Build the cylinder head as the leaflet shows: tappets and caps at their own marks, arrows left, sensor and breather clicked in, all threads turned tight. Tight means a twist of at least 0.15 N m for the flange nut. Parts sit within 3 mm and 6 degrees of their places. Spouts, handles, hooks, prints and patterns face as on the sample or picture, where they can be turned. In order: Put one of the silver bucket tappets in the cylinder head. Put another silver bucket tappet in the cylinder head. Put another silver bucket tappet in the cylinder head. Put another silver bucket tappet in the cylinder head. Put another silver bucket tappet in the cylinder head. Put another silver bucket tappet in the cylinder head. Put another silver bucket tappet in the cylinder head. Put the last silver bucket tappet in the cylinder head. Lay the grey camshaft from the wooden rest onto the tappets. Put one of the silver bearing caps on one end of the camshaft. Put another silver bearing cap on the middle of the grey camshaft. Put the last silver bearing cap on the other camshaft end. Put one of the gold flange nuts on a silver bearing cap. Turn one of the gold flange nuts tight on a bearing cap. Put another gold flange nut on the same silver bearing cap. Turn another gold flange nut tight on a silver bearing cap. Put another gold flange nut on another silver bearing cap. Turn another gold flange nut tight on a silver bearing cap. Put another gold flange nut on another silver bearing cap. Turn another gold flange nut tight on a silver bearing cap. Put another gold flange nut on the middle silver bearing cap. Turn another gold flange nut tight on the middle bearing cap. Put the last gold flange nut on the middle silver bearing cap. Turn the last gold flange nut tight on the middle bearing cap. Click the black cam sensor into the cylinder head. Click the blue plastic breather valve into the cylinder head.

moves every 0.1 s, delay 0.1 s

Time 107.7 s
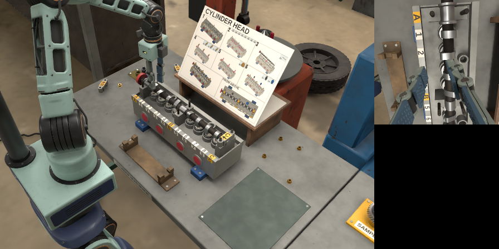C546 R469721520499600500557501582035e410610469

R460502537501468501500e492505505
R460502536500468501500
R460504536500468500500
R460507536501468500500
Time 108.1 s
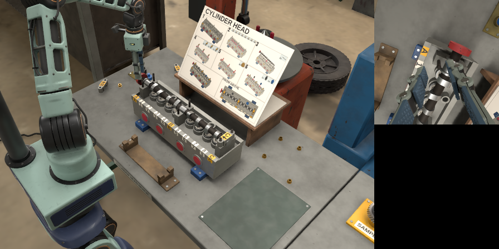C546 R449722537499600499507501600036e406613472

R461512535501469501500
R464518534501471501500
R465525533500472500500
R466530531500473500500
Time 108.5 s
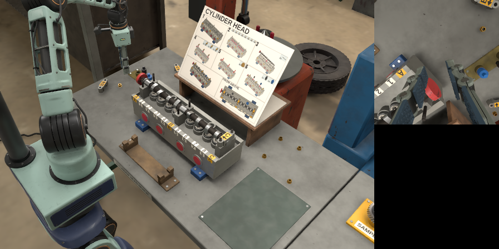C546 R432728552500600499462501592036e403618478

R468532529501474501500e493526522
R469533529501474501500
R468533529501475500500
R469533529501475500500
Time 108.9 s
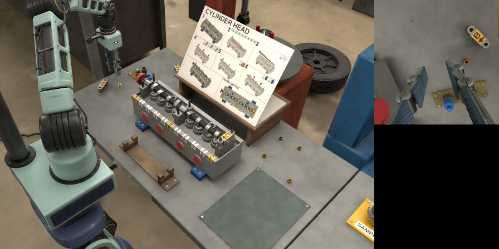C546 R418742565500600498429501570036e400631489

R469532529501475501500
R470533529501475501500
R471533527501477500500
R477531522501482500500
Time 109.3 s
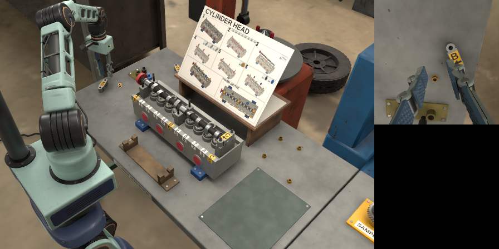C546 R406754576499600498410500543036e398647498

R484525515501487501500
R491517509501492501500
R495509505501496500500
hold
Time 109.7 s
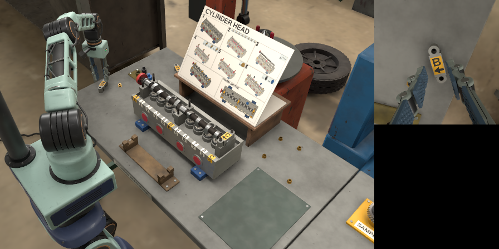C546 R398766583499600499402500522036e398661503

R500501501501500500500
hold
hold
R500503500
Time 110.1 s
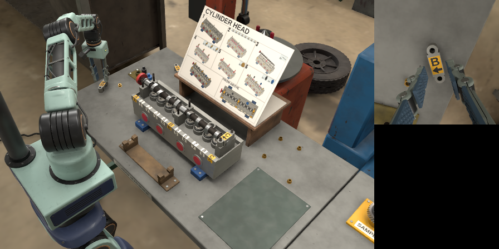C546 R398766583500600500402500522036e398662503

R500507500500501500500
R501512500500502500500
R501513500500502500500
R500512500
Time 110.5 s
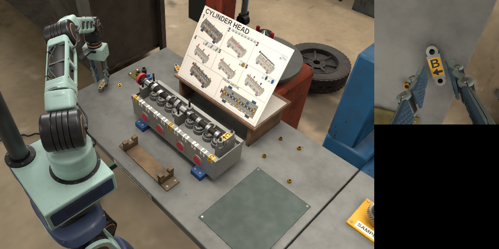C546 R398770583500600500403500523036e398664503

R500510500
R500506500
R500504500
hold
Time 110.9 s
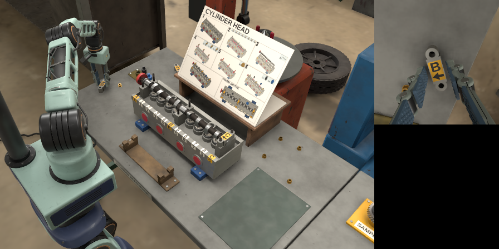C546 R398773583500600499403500524036e398667504

hold
R500500500500500500464
hold
hold
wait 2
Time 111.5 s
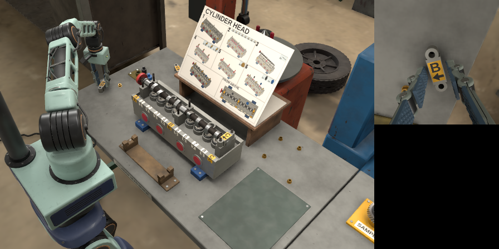C546 R398774583500600499403500524035e398667504

hold
hold
hold
hold
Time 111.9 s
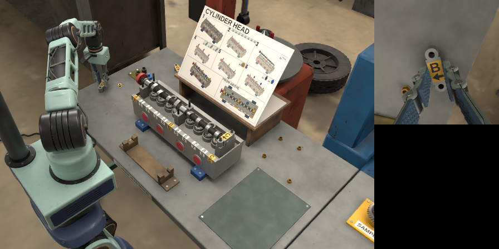C546 R398774583500600499403500524022e398667504

hold
R500496500500501500500
R501491499500502500500
R504482497500504500500
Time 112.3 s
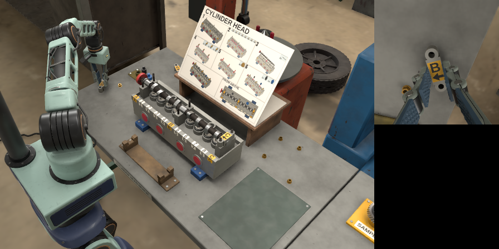C546 R398773583500600499403500525021e398667504

R507474494500507500500
R513467489500514500500
R519464483500521500500e497461487
R524462479499526500500e498461484
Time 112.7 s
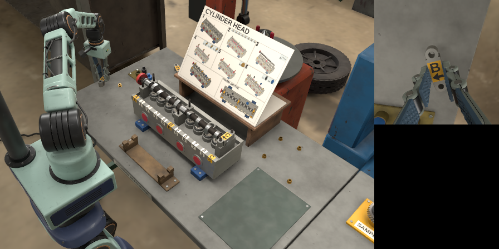C546 R402761580499600500408499540021e398656501

R528461477499530500500e500461482
R529461476499532500500
R529462475499532500500
R529461475499532500500
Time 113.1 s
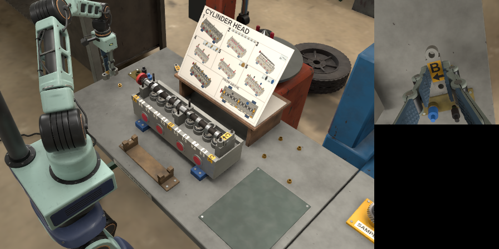C546 R412747571499600500430499572021e398639493

R529462475499531500500
R529462475499532500500
R530464475499533499500
R532469473499535499500
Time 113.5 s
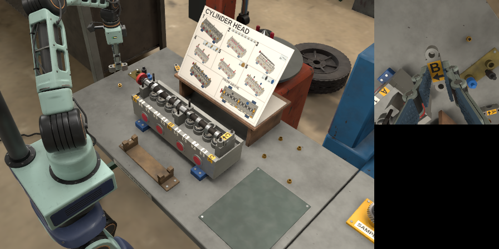C546 R427728559499600500478499598021e400625484

R534476470499538500500e500484484
R537484469499540500500
R538490468499542500500
R538495468500542500500
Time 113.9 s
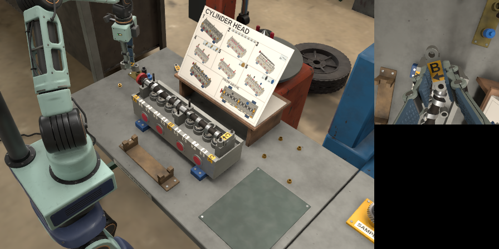C546 R442719546499600500535501594021e401617477

R538498467500542499500
R538499467499542499500
R538500468499541500500e503501502
R538500468500541500500
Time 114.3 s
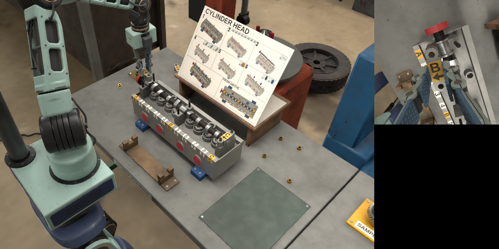C546 R459718532499600500584501554021e403614474

R538500468500542500500
R539499467499542500500
R539500467499542500500
R538501468499542499500
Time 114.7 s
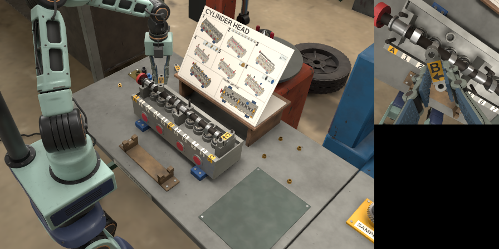C546 R473719520498600501600502502021e406615475

R537501468500541499500e511511513
R534502471500537500500
R528504476500531500500
R520505484499521499500
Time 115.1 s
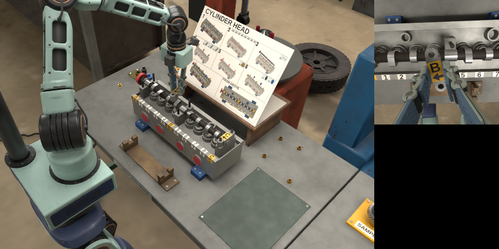C546 R489719507498600501584502445021e411619480

R511505490499512499500
R505503496499506499500
R502501498500502500500
R500499500
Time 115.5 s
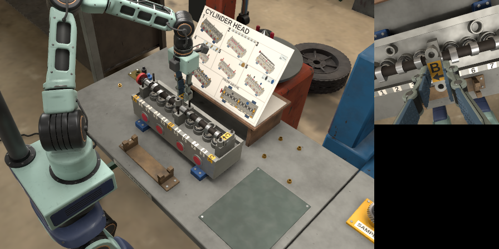C546 R495721502499600500569501427021e415622483

hold
hold
hold
R500502500
R500504500
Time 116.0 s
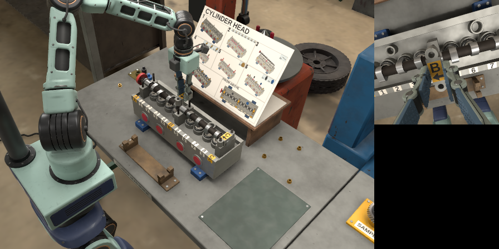C546 R495721502499600501569501428021e415622483

R499506500
R499507500
R500507500
R500507500
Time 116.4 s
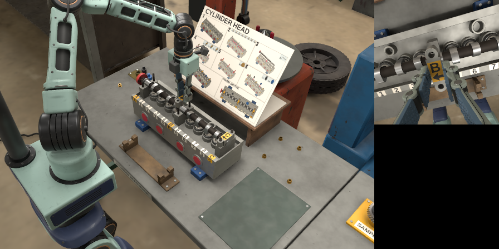C546 R495724502499600500569501428021e415622484

R500509500
R500512499
R500513500
R500512500
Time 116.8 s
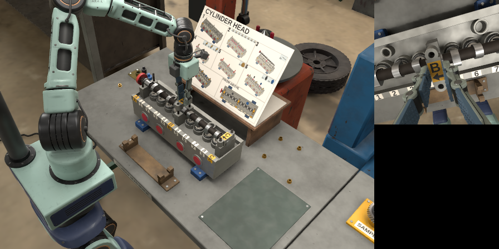C546 R495728502499600500569501428021e416624485

R500510500
R500508500
R500505500
R500503500
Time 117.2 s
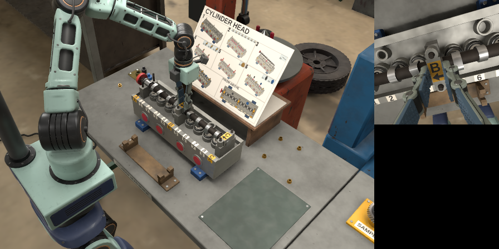C546 R495732502499600500569501428021e417625487

hold
hold
R500501500500500500510
R500501500500500500509
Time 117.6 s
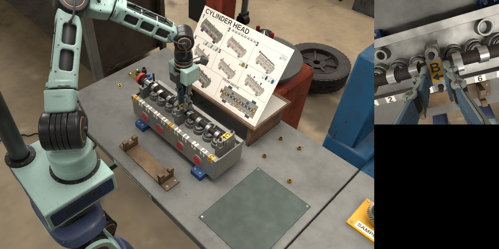C546 R495733502499600500569501428021e417626487

hold
hold
R500499500
R500494500
R500487500
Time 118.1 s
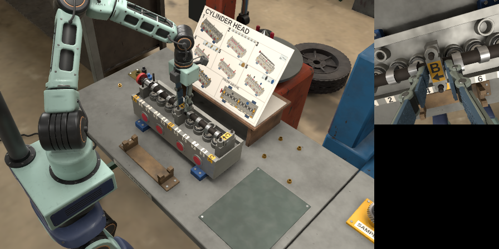C546 R495733502499600500569501428031e417626487

R500479500
R500475500
R500479500
R500486500
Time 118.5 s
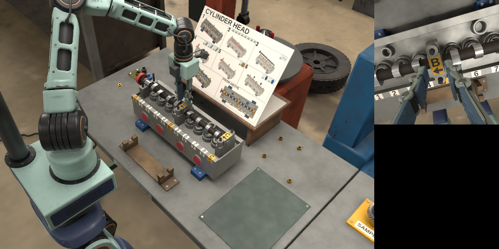C546 R495725502499600501569501428031e416622484

R500494500e497500500
R500498500
hold
hold
